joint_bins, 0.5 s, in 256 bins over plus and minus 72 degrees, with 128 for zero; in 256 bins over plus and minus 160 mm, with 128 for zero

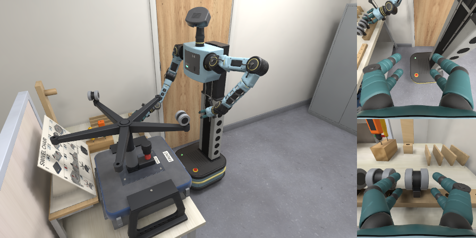R joints 3 31 -46 66 88 36 48, 509 -284 720, 96 -5 -29, -5 -100 1, 62, tips 19 -39 131, 19 39 131, -19 39 131, -19 -39 131. L joints 34 110 -100 133 145 -37 -44, 146 230 904, -5 -80 -60, -100 7 0, 59, tips 19 38 131, 19 -37 131, -19 -37 131, -19 37 131. Torso joints 757. Base. Camera 926 1223 1635, -42 -74 -52, -87 50 -2

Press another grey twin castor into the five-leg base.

132 125 127 122 126 127 131 141 128 128 128 128 128 128 128 128 128 128 128 128 128 128 128 128 128 128 128 137 128 128 128 128 128 128 128 128 128 128 128 128 128 128 128 128
